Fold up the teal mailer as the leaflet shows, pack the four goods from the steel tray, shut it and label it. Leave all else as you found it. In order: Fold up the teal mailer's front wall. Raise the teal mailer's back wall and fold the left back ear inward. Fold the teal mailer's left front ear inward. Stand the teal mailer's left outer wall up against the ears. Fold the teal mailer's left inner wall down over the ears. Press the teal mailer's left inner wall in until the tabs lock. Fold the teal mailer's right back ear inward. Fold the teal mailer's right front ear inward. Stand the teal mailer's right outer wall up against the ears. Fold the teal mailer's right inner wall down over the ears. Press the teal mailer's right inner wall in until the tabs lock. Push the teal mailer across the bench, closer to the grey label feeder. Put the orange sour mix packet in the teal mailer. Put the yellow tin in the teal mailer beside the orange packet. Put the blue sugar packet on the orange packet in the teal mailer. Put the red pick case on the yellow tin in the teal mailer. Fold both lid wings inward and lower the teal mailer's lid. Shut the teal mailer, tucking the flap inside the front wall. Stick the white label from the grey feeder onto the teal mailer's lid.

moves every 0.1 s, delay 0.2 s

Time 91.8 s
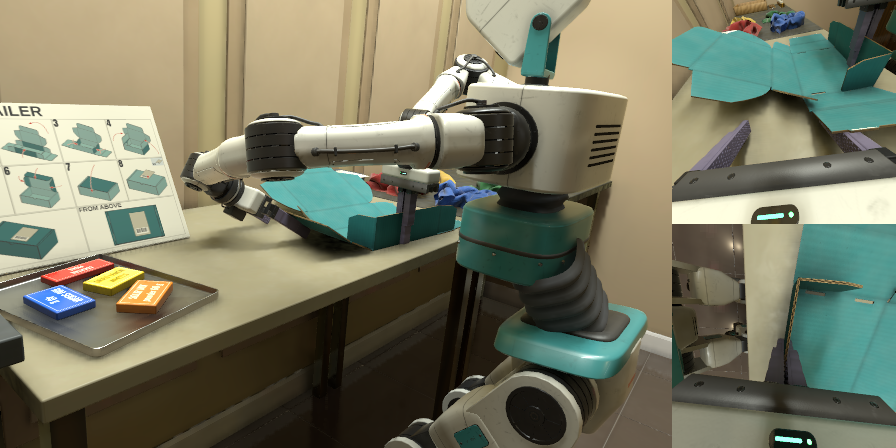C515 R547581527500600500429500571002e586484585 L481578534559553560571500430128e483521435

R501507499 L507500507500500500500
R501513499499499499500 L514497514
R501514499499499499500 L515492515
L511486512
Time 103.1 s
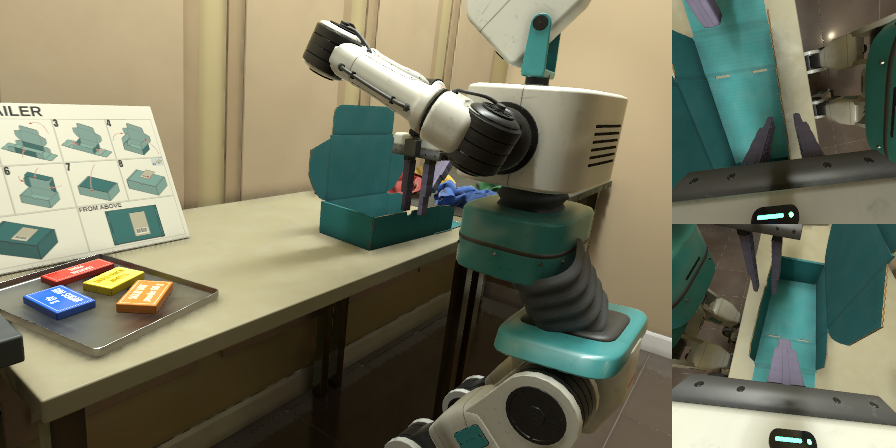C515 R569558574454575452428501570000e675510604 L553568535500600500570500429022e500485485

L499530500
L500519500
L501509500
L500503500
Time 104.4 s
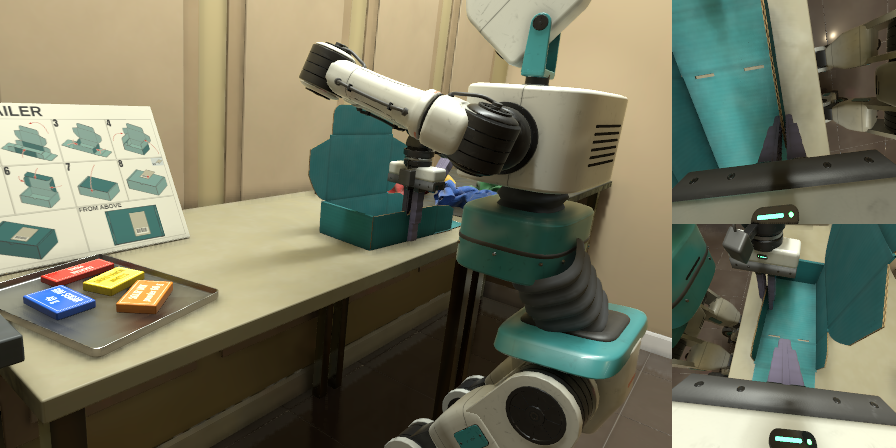C515 R569558574454575452428501570000e675510604 L552581535500600501570501429005e499491488

hold
R500501502 L499502500
R497508512500499500500 L497500500
R493515523 L494499500500499500500
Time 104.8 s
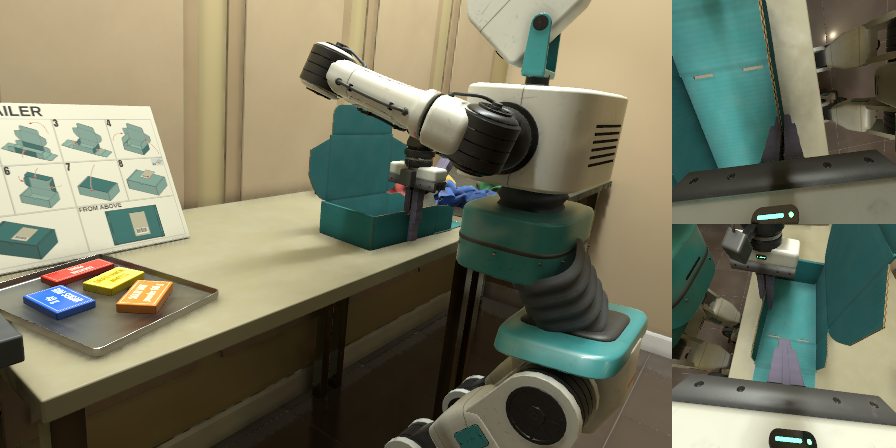C515 R569558574454575452428501570000e675510604 L553581535500600500571500429003e499491488

R488519530500498499500 L492498500500497500500
R483520534501498499500 L492498500500497500500
R476519535501498500500 L491499501500497500500
R471517535502498500500e463499513 L491500501500497500500
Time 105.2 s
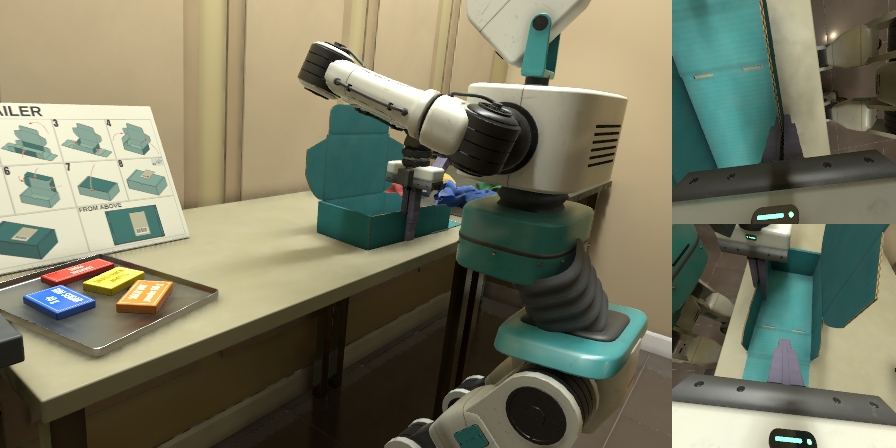C515 R565564584456575451427501568000e667511608 L550581535500600500572500431002e497491486

R464514530502498499500e455499513 L491500500500497500500
R458510524e450501511 L491500500500497500500
R457508511501499500500e453501507 L493500500
R460507498501499500500 L495501500500499500500
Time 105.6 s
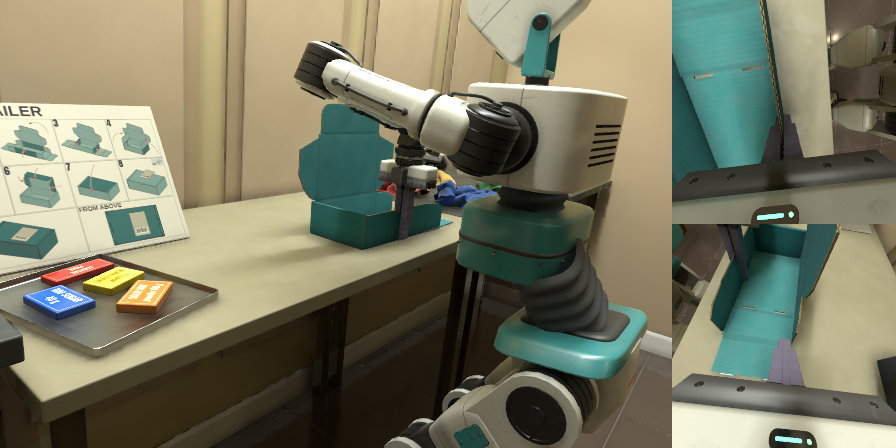C515 R550571598458576450424501565000e648511613 L546581535500600500575500434002e496491483

R466506484 L497507500500499500500
R474505476 L499513500e501503503
R486503483 L500514500
R496502495
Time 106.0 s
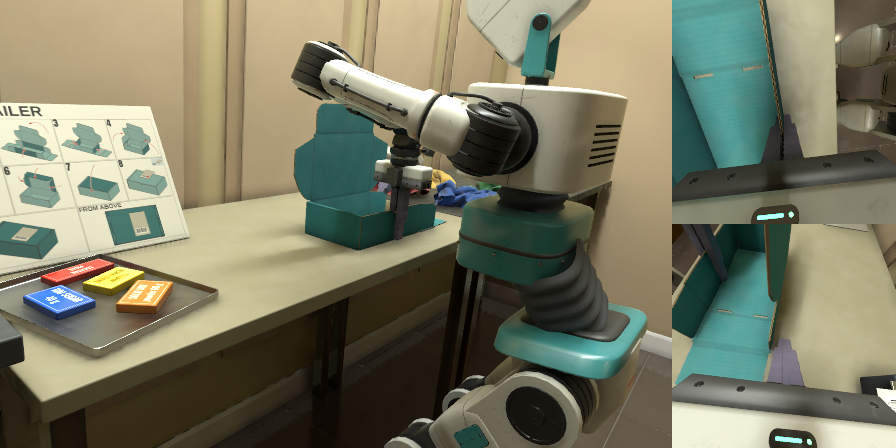C515 R534574594459576450423501564000e633511613 L544581535500600500576500435002e496491483

R502499505500500500500 L500501501
hold
L500501501500500500500
hold
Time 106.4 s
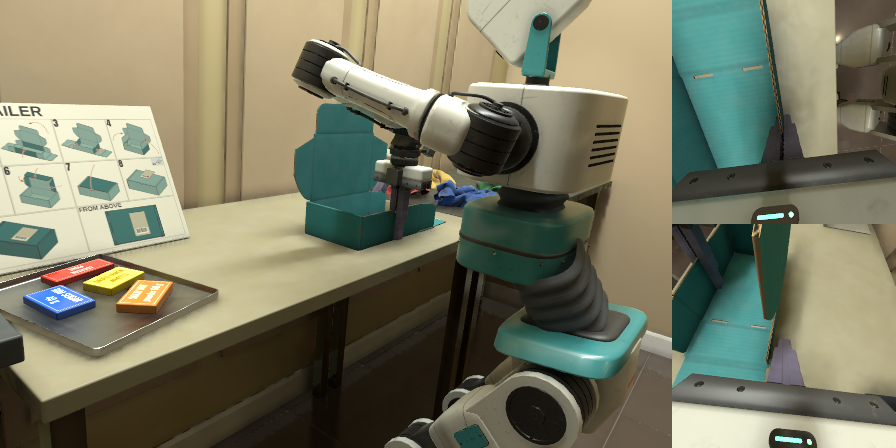C515 R533575593459577450423501564000e633512613 L544581536500600500576500435002e496491483

hold
R510499491496500504500 L500507500
R519499481492500507500 L500511500
R519500475491500508500 L500513499
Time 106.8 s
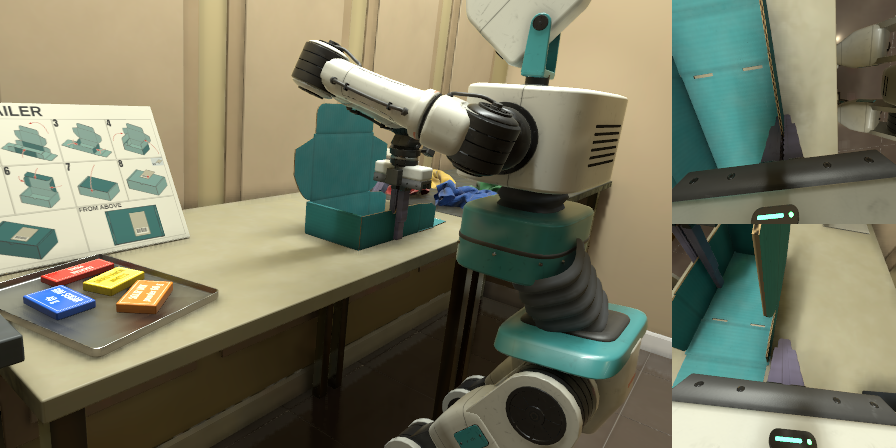C515 R534574591458574448423501564000e636512613 L544581536500600500576501435002e496491483

R512501472491500508500
R504500470491500508500
R495500471491500508500
R485499474493500506500
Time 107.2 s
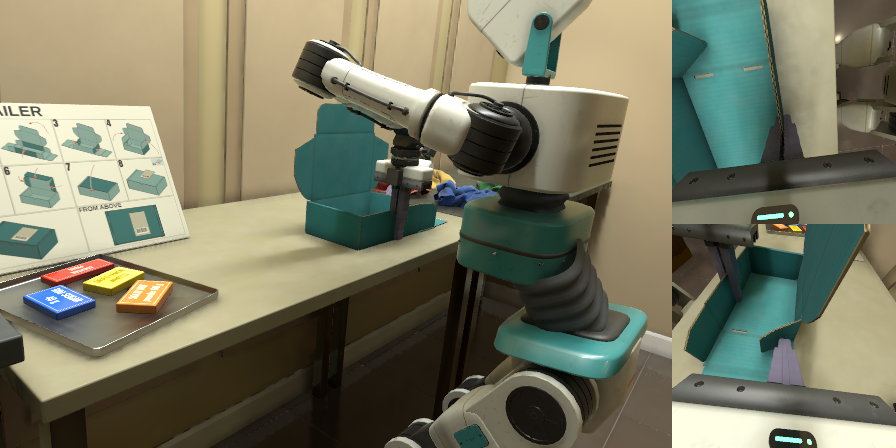C515 R540574579449561440424500565000e648518613 L544581536499600501576501435003e496491483

R477499480495500504500e482504502
R471499487e475503502
R471501496e471502502
R481502500e481500501
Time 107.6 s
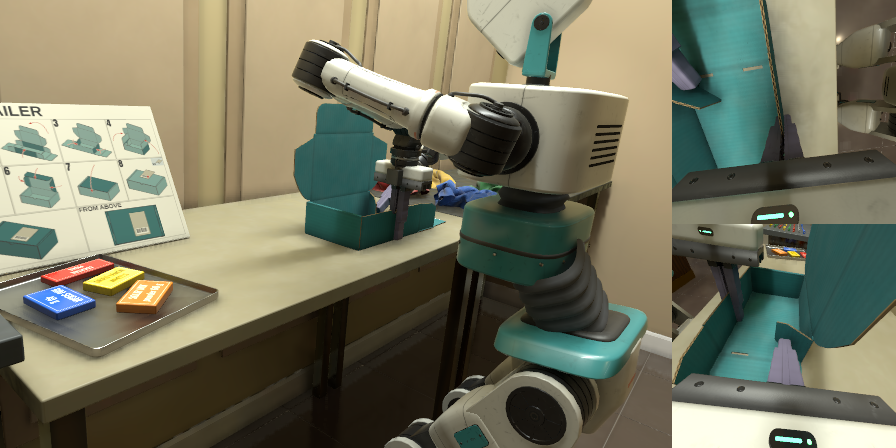C515 R532573570445553435424500565000e642521613 L544581536499600501576501436003e495491483

R495501501e496501500
R512499502502500499500
R525500505503500497500
R536500513505500495500
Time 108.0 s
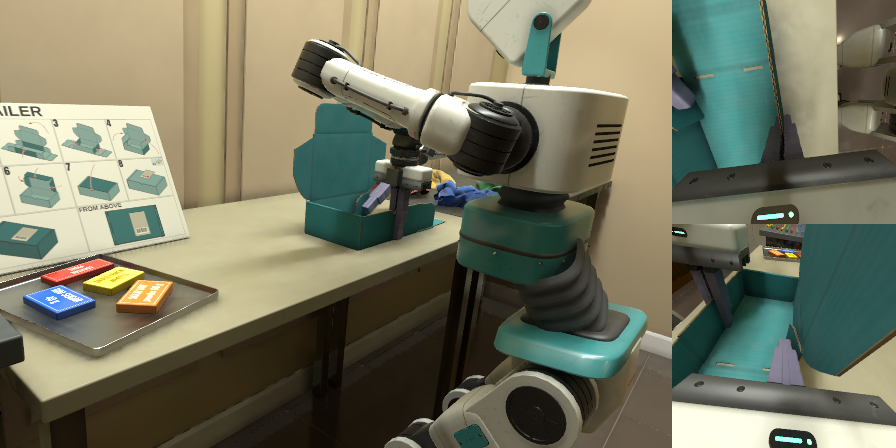C515 R530574569446554436424500564000e639520613 L544581536499600502576502435003e495491483

R545501521507500493500
R549498522511500490500
R550495518513500487500
R552496510511499489500
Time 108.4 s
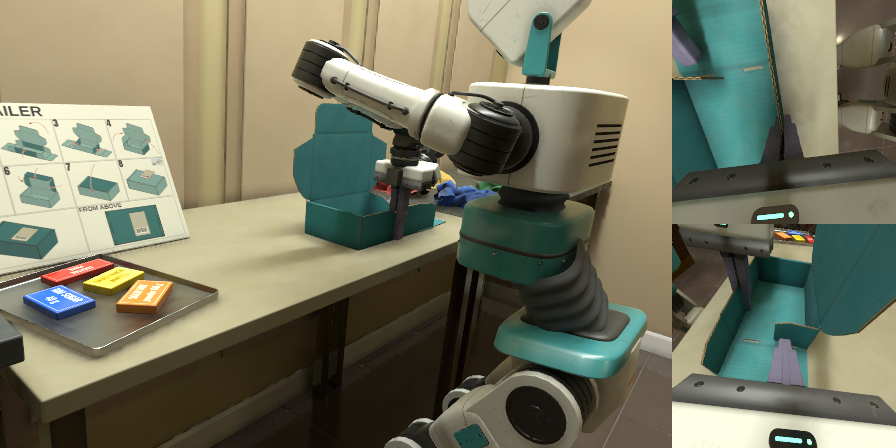C515 R548573577451566443424499565000e655515612 L544581536500600502576501435003e495491482

R486502497496500504500 L499500501500500500500
R463504494492500507500
hold
L501500499
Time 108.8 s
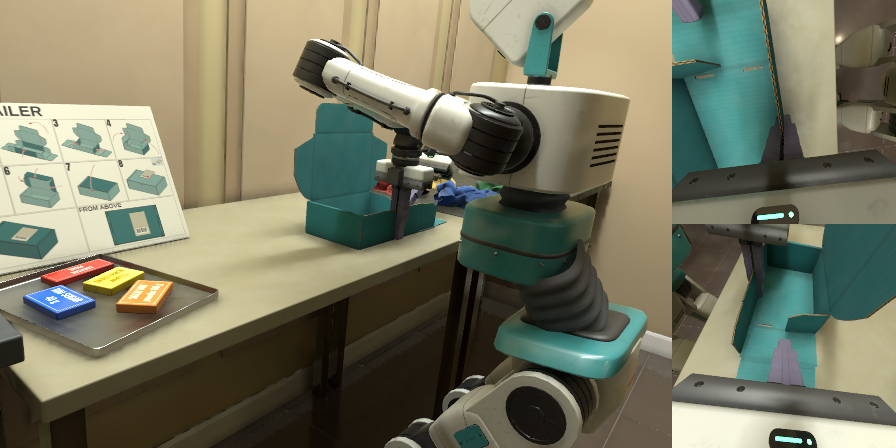C515 R550573578453568444424500565000e656514611 L544581536500600502576501435003e495491482

hold
R501501502501500499500 L500502500500500500505
R511499506504500496500 L500504500
R523498507506501494500 L500506500
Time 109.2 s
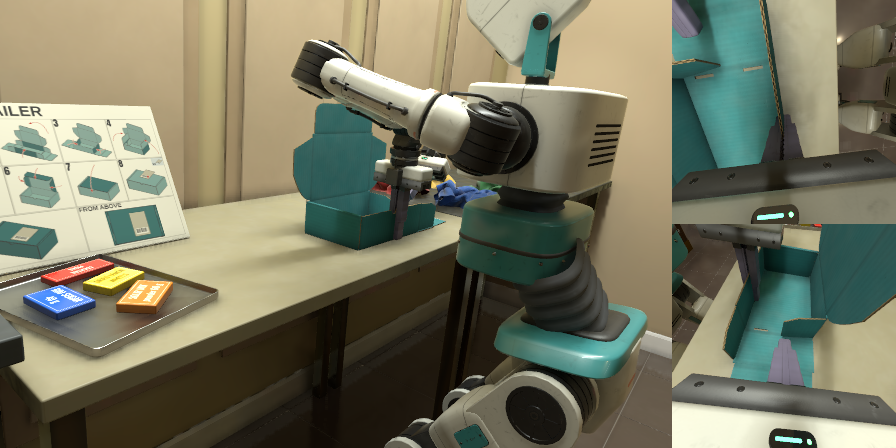C515 R550573579453569445424500565000e656514611 L544581536500600502576502435002e495491482

R538500504506501494500
R548501496505500495500
R548502484504499497500
R542503475502499498500
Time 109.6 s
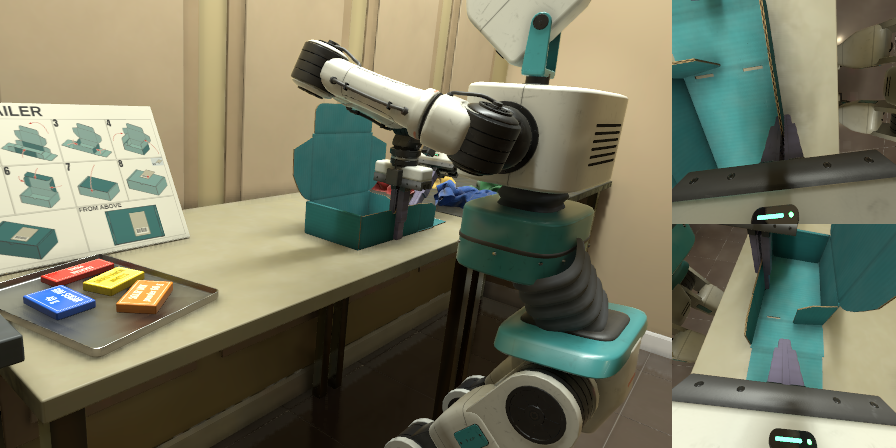C515 R563572581457576452425500566000e664512609 L544581536499600502576502435003e495491482

R532504474
R518503476
R497502478
R481503478
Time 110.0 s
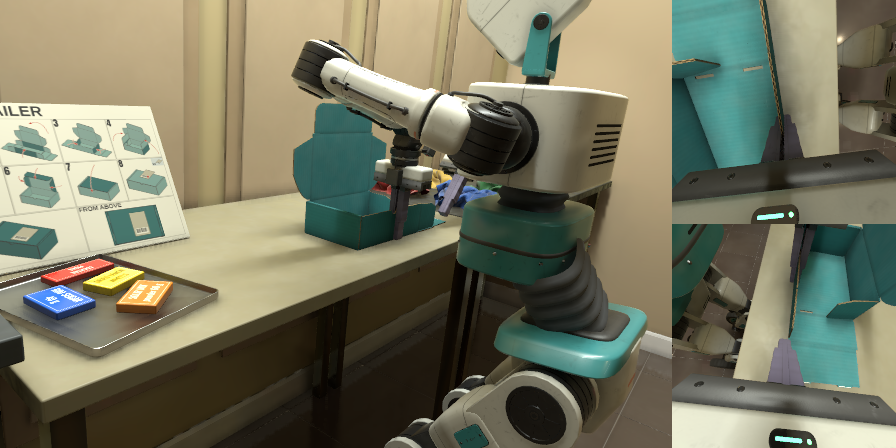C515 R580573570459579454424499565000e682513600 L544581536499600502576502435003e495491482

R475503478
R475502484498500501500e474496515 Le500502501
R476501501495500505500
R476500515492501508500
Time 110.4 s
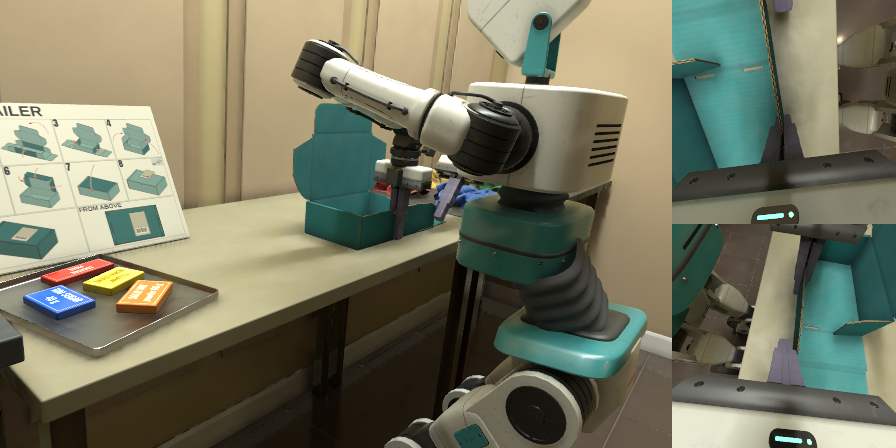C515 R571574560459578453424500565000e672512606 L544581536499600502576502435003e496491482

R474501515490500509500
R471500510490500510500
R470500500490501510500
R471500491491501509500
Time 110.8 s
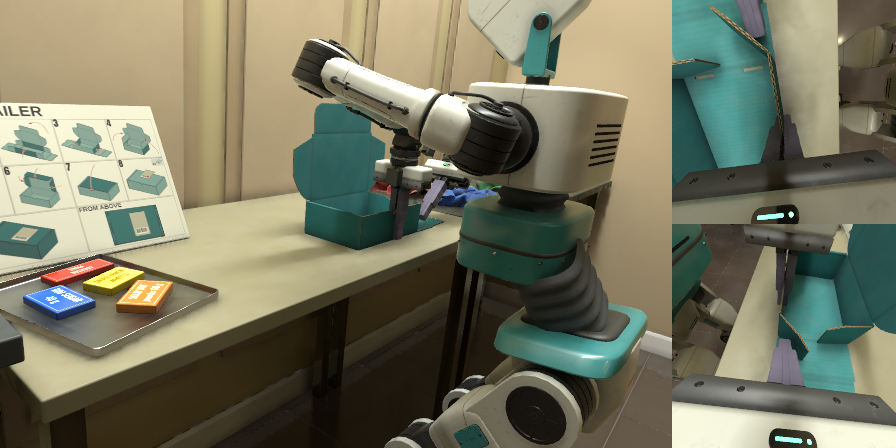C515 R560574565451565442424500565000e666515608 L544581536499600502577502436003e496491482

R476500483493500506500
R483500476496500504500
R491500472
R498500473
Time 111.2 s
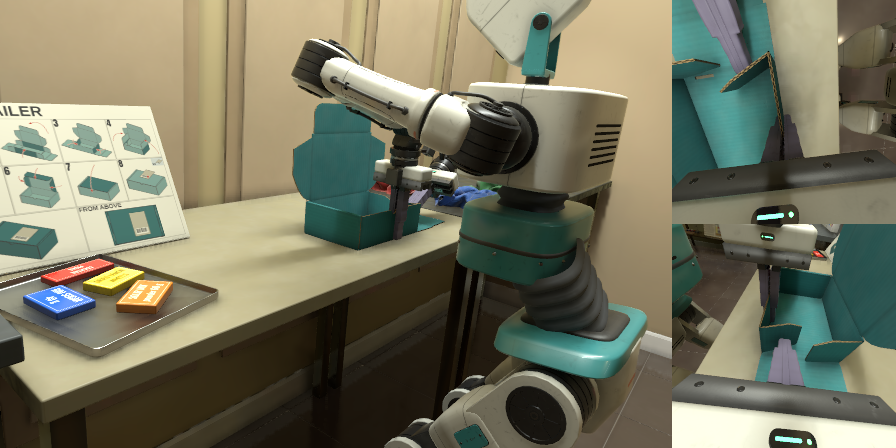C515 R550574558445553436424500565000e659519610 L544581536499600502576502435003e496491482

R500500484
R501501500
R502501521502500498500e503493500
R506500537505500495500
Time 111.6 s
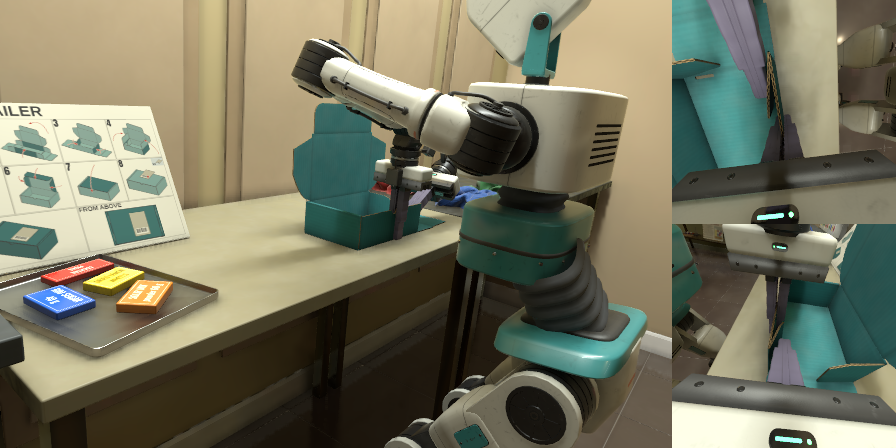C515 R549574551444553436424499565000e658519611 L544581536499600503576502435003e496491482

R514498545508500492500
R523497545510500490500
R532497536511500490500
R540498523510500491500
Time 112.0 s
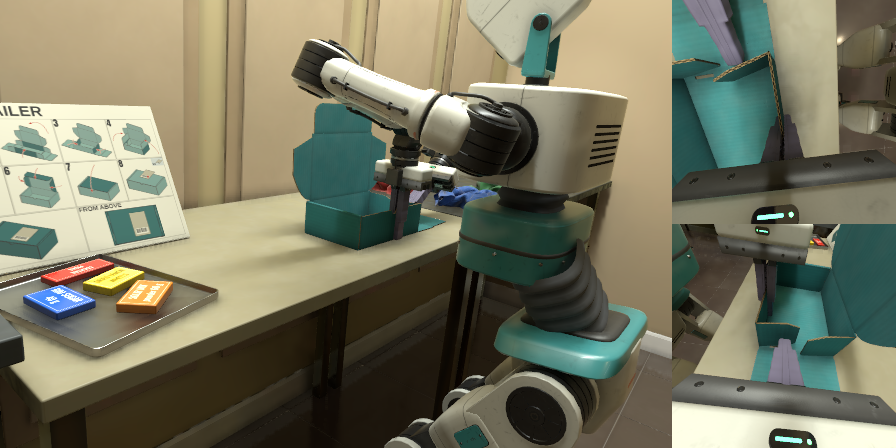C515 R555573569450565443424500565000e662514610 L544581536499600503576502435003e495491482

R548501507506500494500
R549505495
R540514490
R528517491
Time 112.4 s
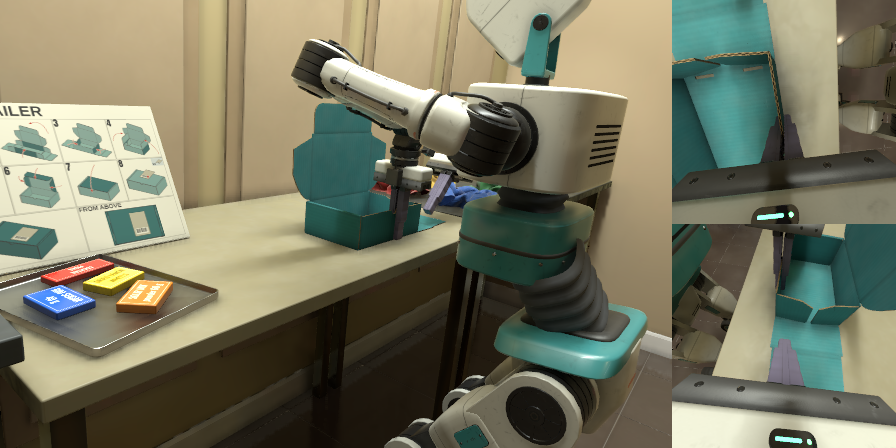C515 R574574574456574450425499566000e679513602 L544581536499600502576502435003e495491482

R513511495
R503504498
hold
hold
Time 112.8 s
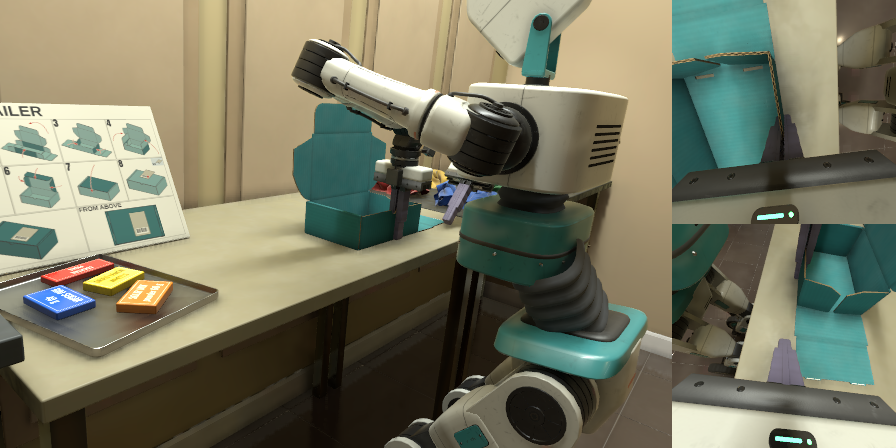C515 R582578572456574450424499565000e685514598 L544581536499600503576502435003e496491482

R500500501
hold
R500500501
hold
R500500501
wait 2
R500501500495500505500 L499497499503500495500
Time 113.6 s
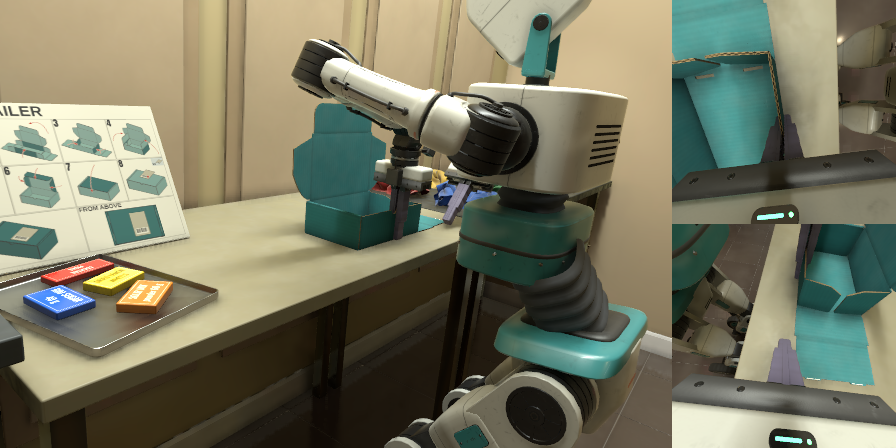C515 R582578572456574450424500565000e685514598 L544581536499600503576502435003e495491482

R500501500490500509500 L498487498507500491500
R500500500488500511500 L498480498510500489500
R496500502489500510540 L498479498510500489500
R483501515493500507540 L499487499
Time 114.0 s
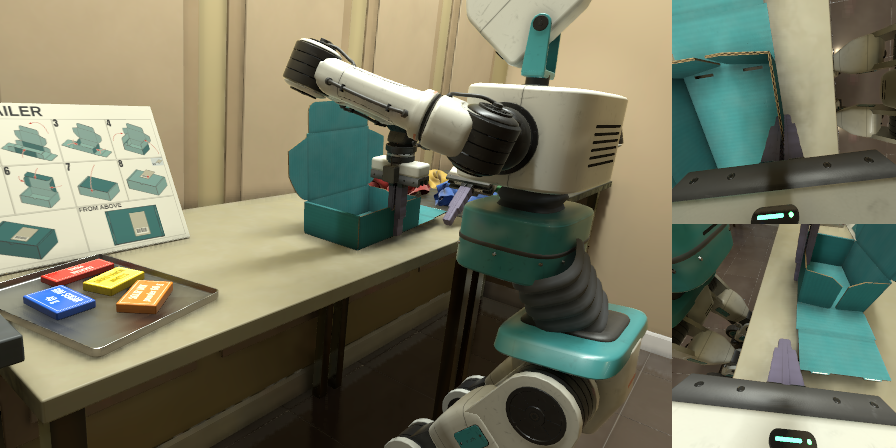C515 R582578572449562441424500565000e687515597 L544576535509599512576501435003e490492472

R468501527496500503540 L500495500501500498500
R461501533498500502540e459501527
R462501530499500501540e459499523 L500502501499501501500
R472501514500500501532 L501512501494501506500
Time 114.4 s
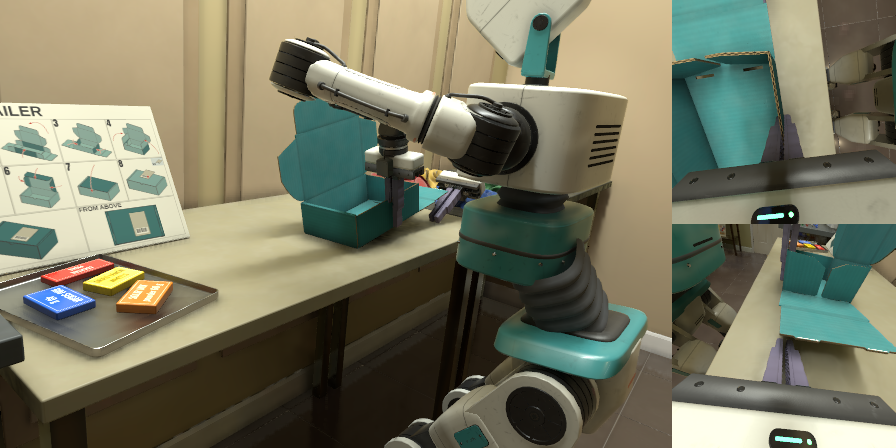C515 R570579582445553436424500565027e674516605 L543573535515598516576499435003e488492466

R482500495 L502521503489500511500
R486497486 L503520503490500510500
R484492482 L501514501493500507500
R483489481 L500510499496501503500
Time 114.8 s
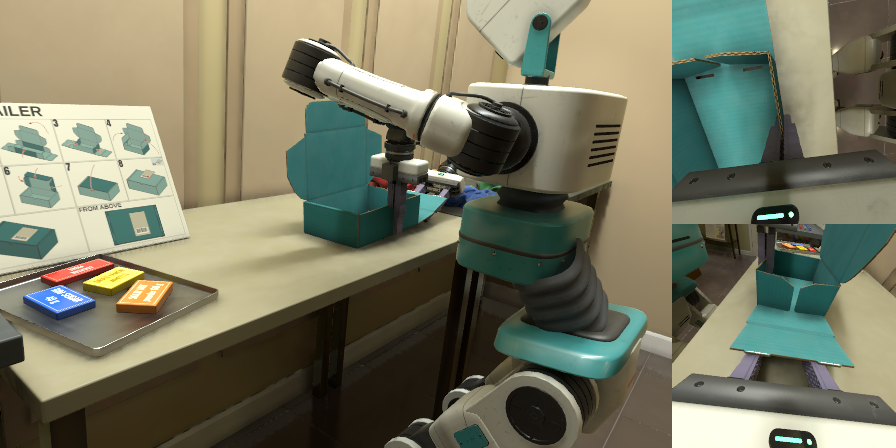C515 R560578582445553435424500565059e666516608 L544580536503600503576500435003e494491480

R484488481500500500500 L501509500
R485485482 L501508499
R488480486
R494474491
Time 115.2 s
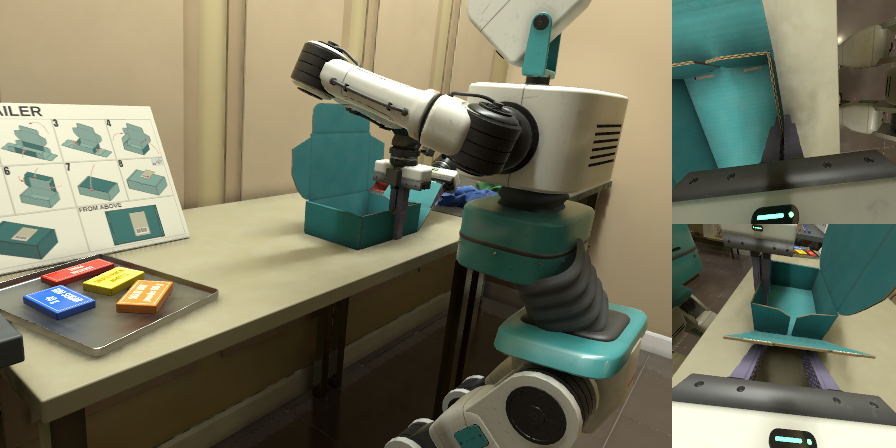C515 R554573574445553436424500565059e662514610 L544581536500600502576501435003e495492482

R499469494
R502467495e507489497
R502468493
R499473487
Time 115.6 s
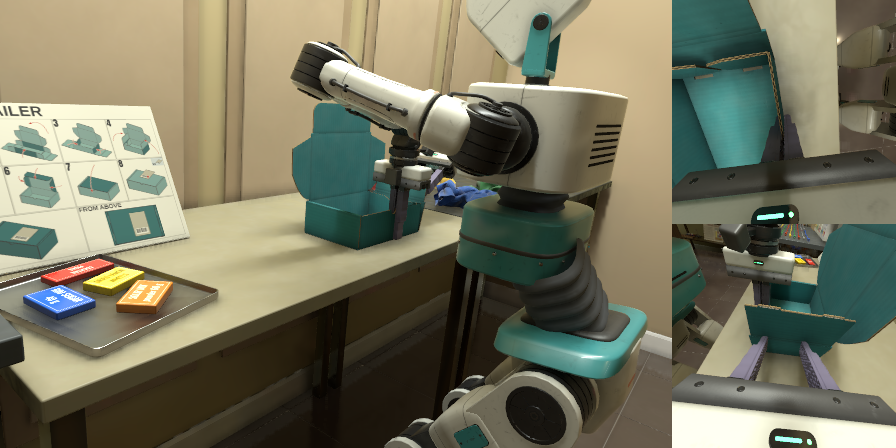C515 R553560571445553436424499565059e664511609 L544581536501600502576501435003e495492482

R494480480
R488492479
R484504480
R484513483
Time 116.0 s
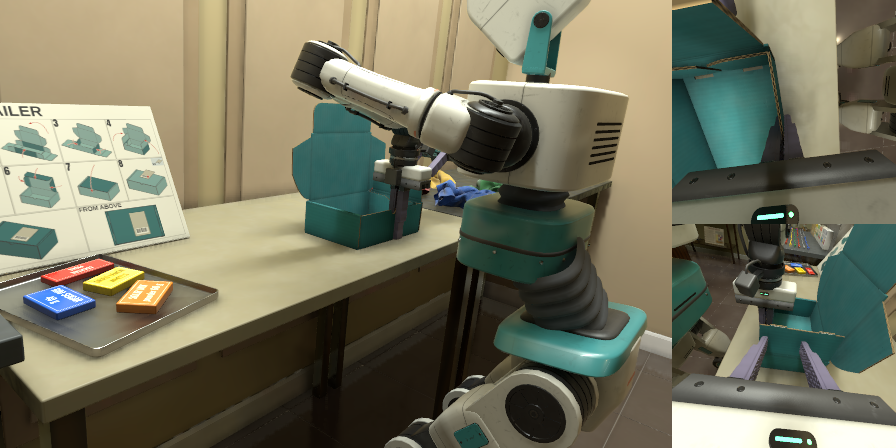C515 R551551563445553436424499565059e663508609 L544581536501600502576501435003e495492483

R486520486e482499505
R490526490e484503504
R494529494499500501500
R498527499493500506500
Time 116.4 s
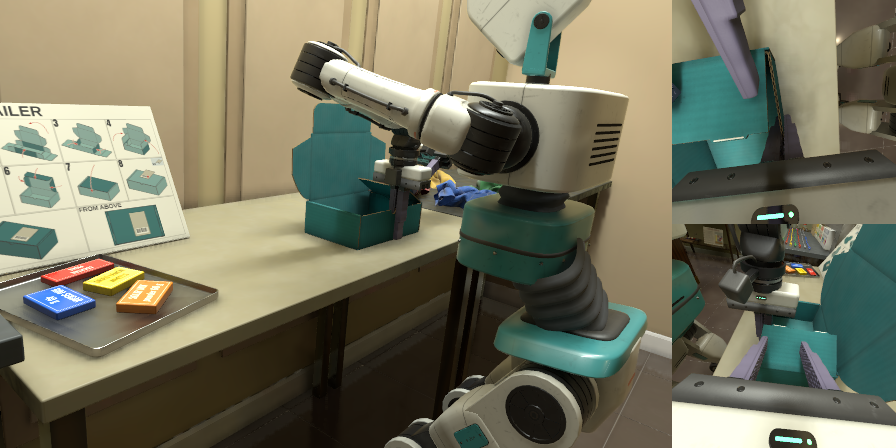C515 R545557557444553436424500565059e657508611 L544581536501600502576501434003e495492482

R501523503488500511500
R502515504491500508500
hold
R502515504
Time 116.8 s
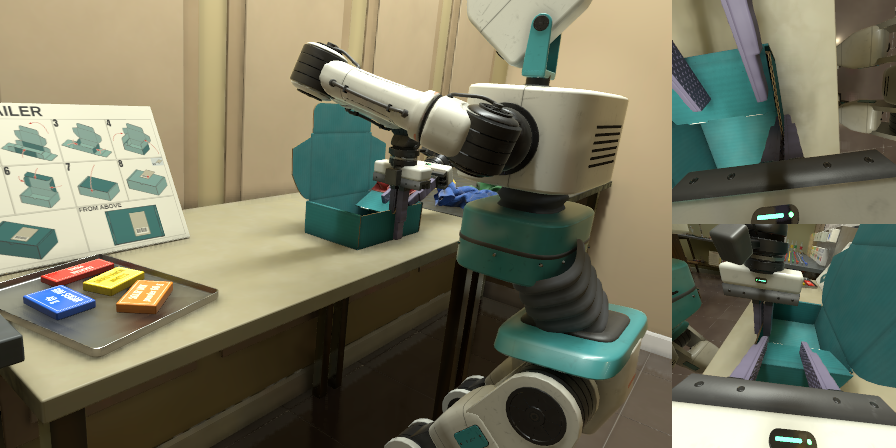C515 R544564555440537430424500565059e656517611 L544581536501600502575501434003e495492482

hold
hold
hold
L500503499497500501521
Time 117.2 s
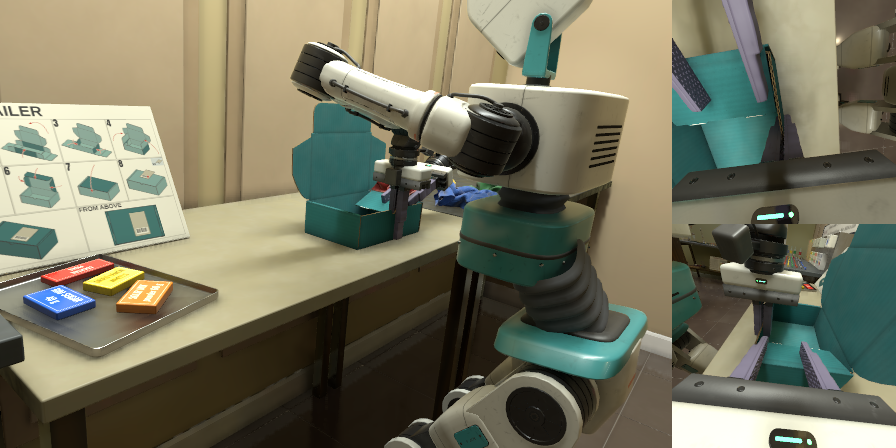C515 R544564555440537429424500565059e656518611 L544581536501600502576501434003e495492482

L500500499
L500499499
L499496499
L498478499
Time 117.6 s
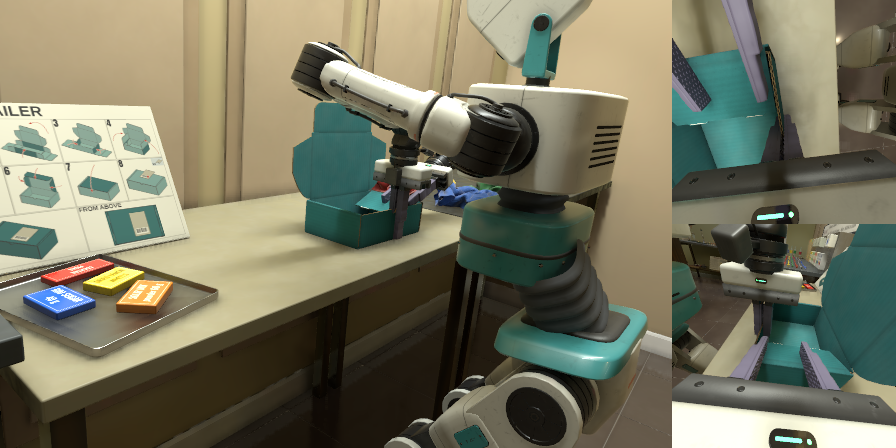C515 R544564555440537429424500565059e657518611 L544581536500600501576501434004e495492483

L497461501501499498500e497481485
L501463504510500490500e484490465
L507475510519500482500e474508451
L516486519517500483500
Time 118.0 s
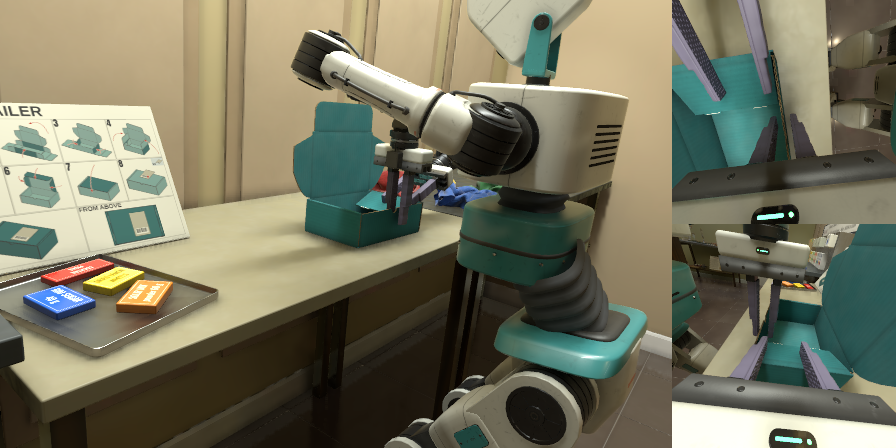C515 R544564556440537429424500565059e657518611 L544568537506600507576500435024e493487475

L522494526510500490500
L515507521504500495500
L504518512
L499523507
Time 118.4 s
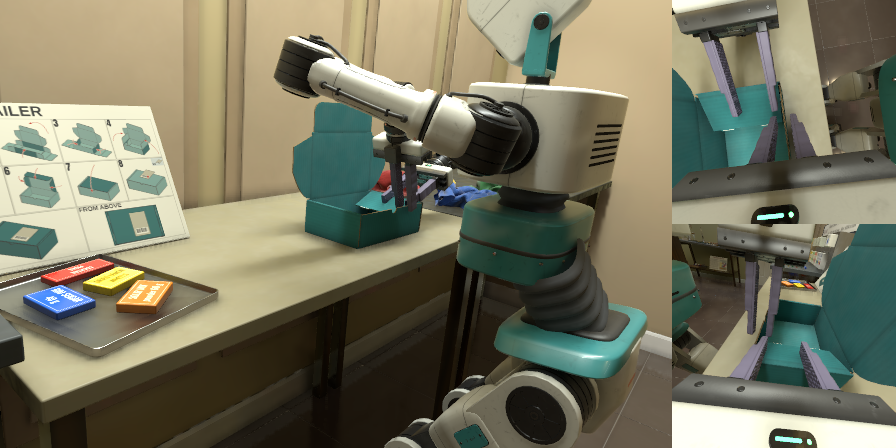C515 R544564556440537429424500565059e657518611 L551565545522594525576500435024e489492470

L501524508
L503523510500500501500
L504523510
L503526507
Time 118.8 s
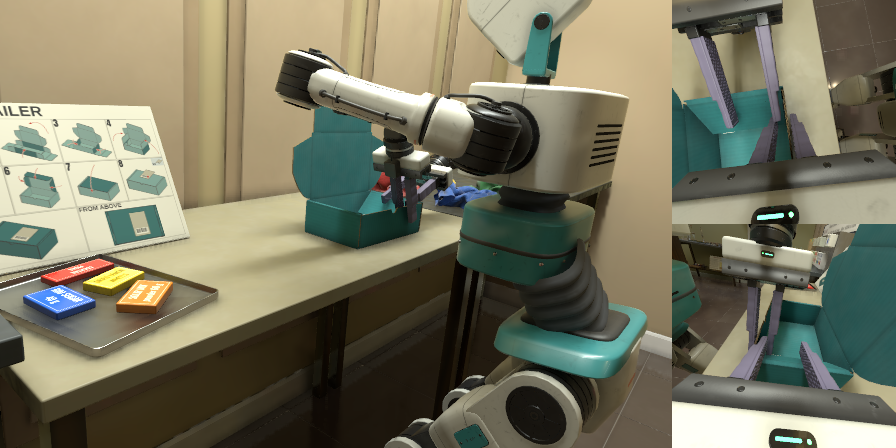C515 R544564555440537429424500565059e656518611 L552574548523594526576500435024e490497474

R503512505 L501527503
R503502505 L500517501
R507491509501500499500 L500513499
R515484517507500495500
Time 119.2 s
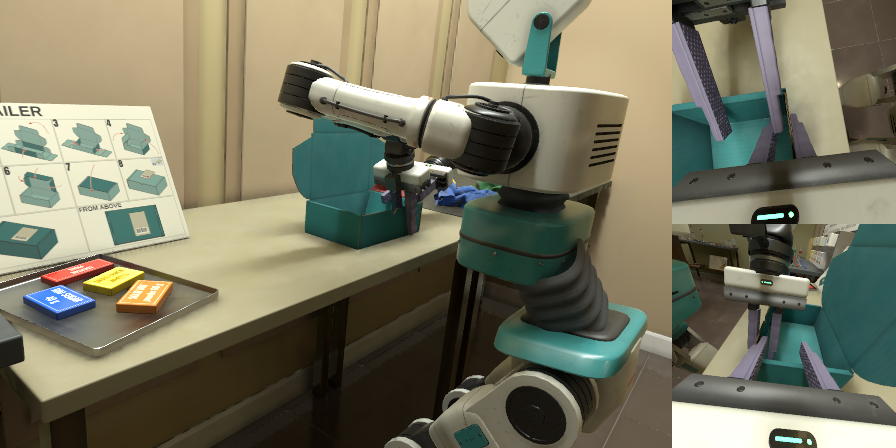C515 R544564555440538430424500565059e656518611 L553580550522594527576501435024e490500477

R518485521512500490500
R518494523509501491500
R517503520
R510513512
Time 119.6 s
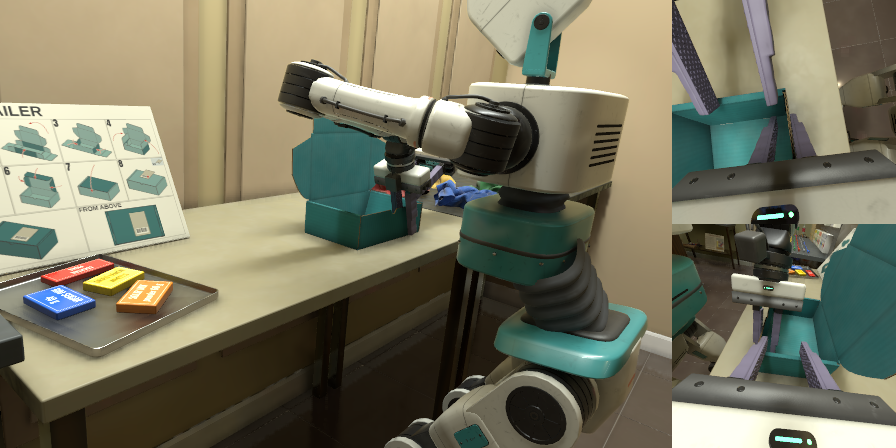C515 R550558562443551435424499566059e662512610 L553580550522594527576502435024e490500477

R501518503 L501511499
R495514497 L502503501e502499504
R494506495 L504494504e504495506
R495500495 L508493508e505496508
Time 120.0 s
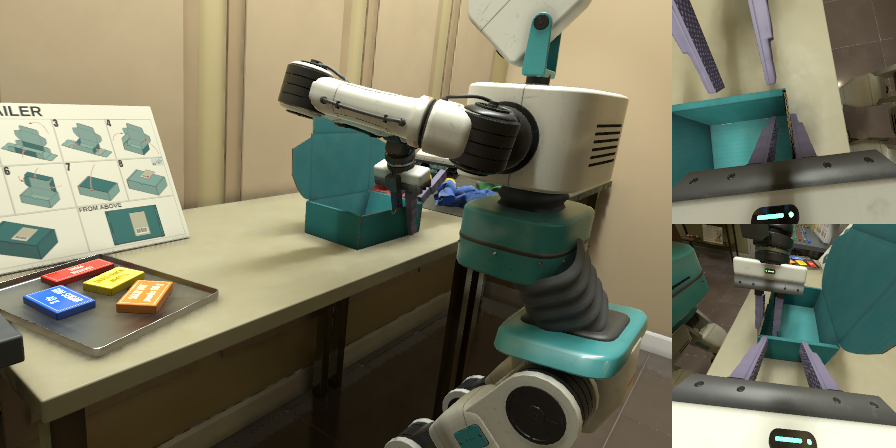C515 R553564566444553436425500566059e664513609 L553580550521594526576501435024e490500477

R495499495 L511496510e506497510
R494499492 L514499513
R492499490 L515500515
L512500511
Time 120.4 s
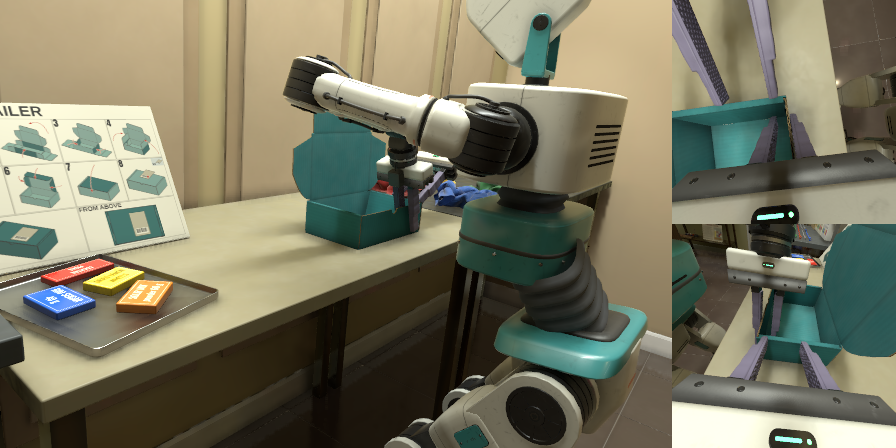C515 R552564565445554436425500566059e663513609 L555579553520595524576500435024e493498481

R496501494499500501500
R499502497 L504498504
R502500500 L501500501
R502491500e503495498 L500506499
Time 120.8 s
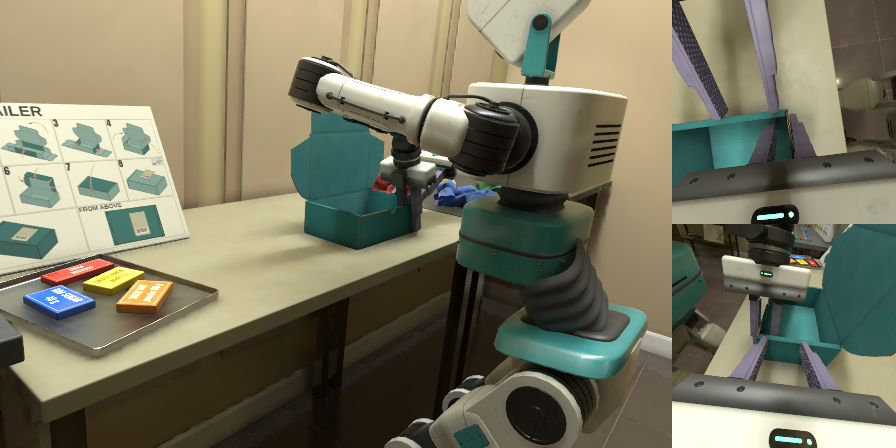C515 R552563565445553436424500565059e663513609 L556579554520595524576500435024e494498483

R499483498 L499511498
R493487493 L500508499
R489496489
R491505492
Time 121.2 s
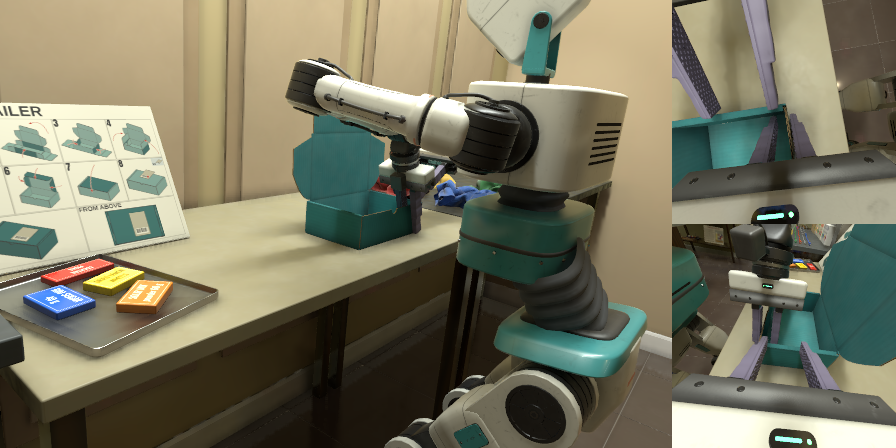C515 R551558563444553436424500565059e663510609 L556580554522594526576501435024e493499482

R496511496
R498513499
R499512500
R500515501
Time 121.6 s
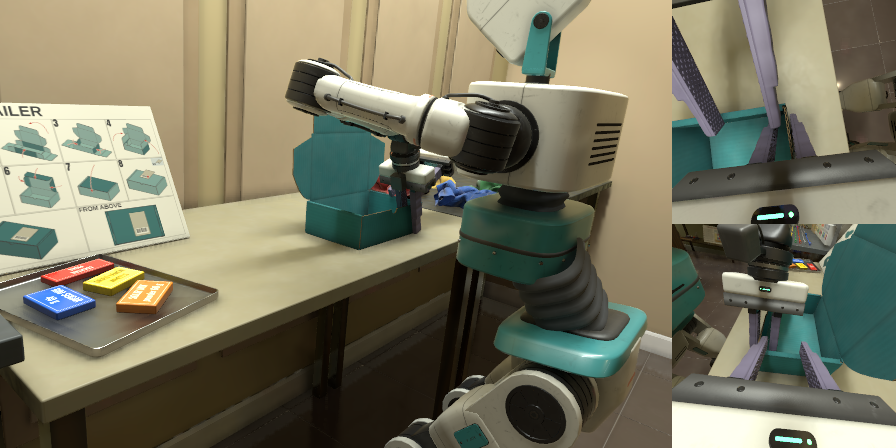C515 R549561561444552436424499565059e660511610 L556580554522594527576501435024e493499482

R500518501 L500507500
R500519501
hold
hold
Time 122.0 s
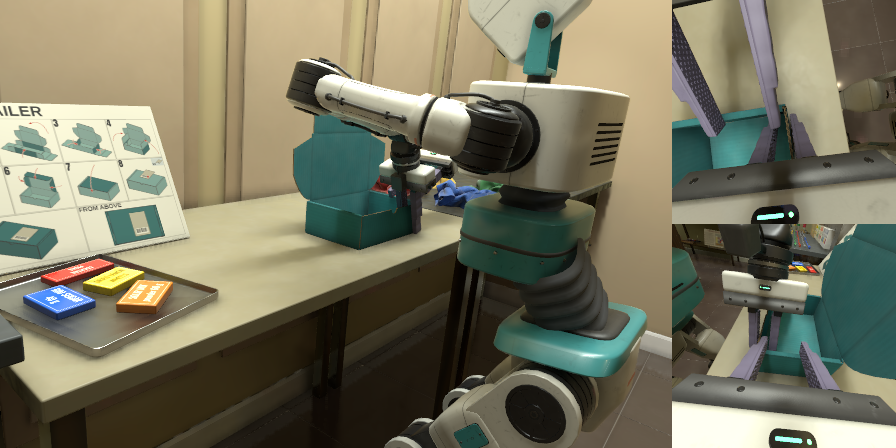C515 R549561561443550435424499565059e660512610 L556580554521594527576501435024e493499482

R500505501 L502500496
R501493499502501495500 L503491492
R504488490501503487500e493479501 L499477488
R509488481501506478500e486469502 L492465487
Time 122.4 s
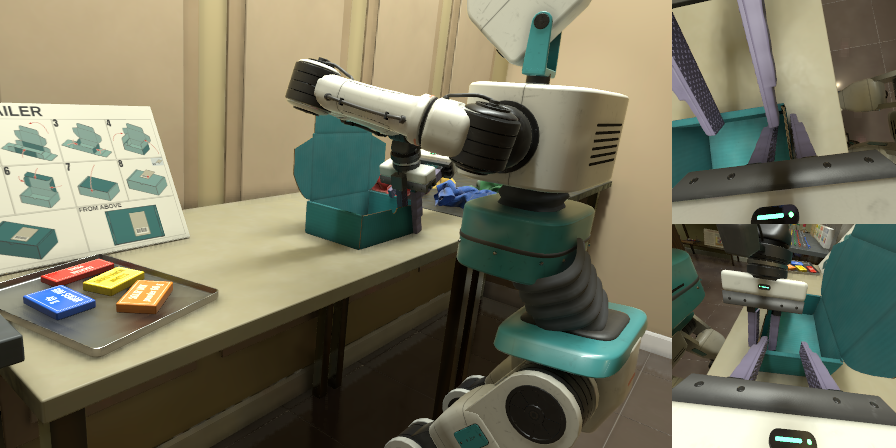C515 R549560561444553436425501566059e660511610 L557579552522594526576500435024e493498481

R512492475501509471500e477465502 L486460483
R512494472501512467524 L481459480500500500540
R508496473502518469500 L471470475499497500540
R502499477505524473500 L462484470499494500540
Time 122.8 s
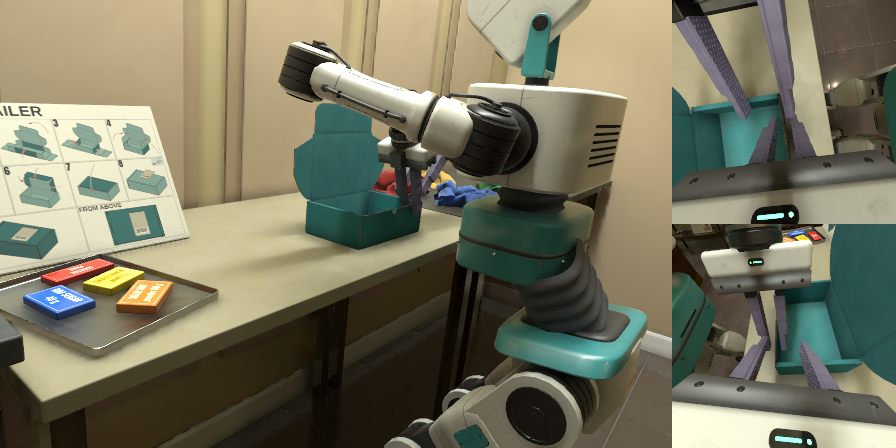C515 R554556551462573443439527575059e650496611 L552562545522594526576501435024e489491469

R498501479506527476500 L457493469499493500540
R496502479506528476500e451445473 L456496469499493500528e491504448
R496502479507528476500 L456498469498493501500
R496503479507527477500 L456498468498493501500
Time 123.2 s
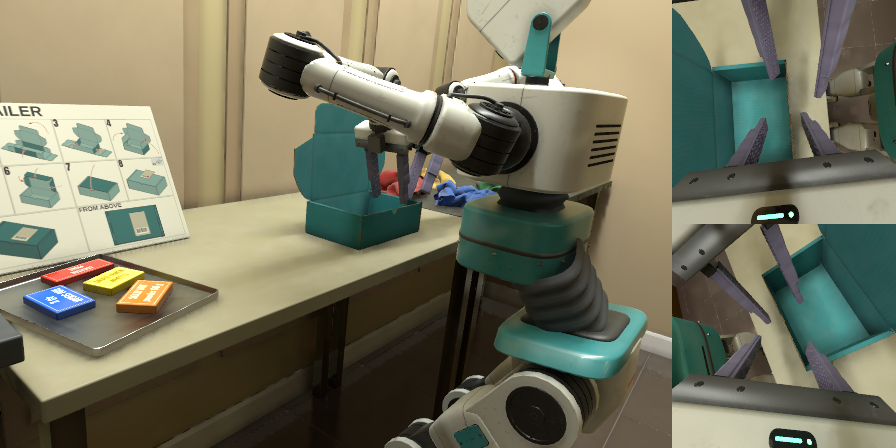C515 R554556541476590464485533593083e632474602 L534557531520594528582500443069e485492447

R495504480507527477500 L456498468499493501500
R495507481507528478500 L457499468499493501500
R492520482510529484500 L459501465499493501500
R489532486513529492500 L461503463499493501500
